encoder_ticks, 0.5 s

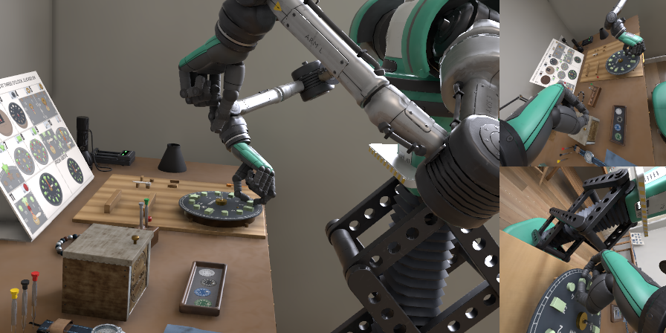R joints 45 55 -67 107 102 -78 -127, 315 -129 815, 14 36 -92, -94 34 -1, 3, tips 18 33 107, 18 57 109, 6 45 62, -10 43 56, -22 42 51. L joints 26 58 -2 124 87 -89 -16, 402 234 1061, -1 0 -100, -57 82 0, 0, tips 14 -41 123, 18 -52 126, 6 -44 68, -10 -42 60, -21 -40 54. Torso joints 291. Base. Camera 386 1011 1206, -5 -97 -26, -99 3 10
2557,2679,1287,3268,3206,1158,599,3,18,33,107,18,57,109,6,45,62,-10,43,56,-22,42,51,2343,2706,2031,3461,3032,1034,1872,0,14,-41,123,18,-52,126,6,-44,68,-10,-42,60,-21,-40,54,291,0,0,2048

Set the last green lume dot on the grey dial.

2554,2675,1285,3261,3203,1160,595,0,19,44,101,20,46,103,6,44,63,-10,44,55,-21,41,51,2345,2705,2029,3460,3032,1034,1872,0,15,-43,122,19,-49,125,6,-44,68,-10,-42,60,-21,-40,54,291,0,0,2048
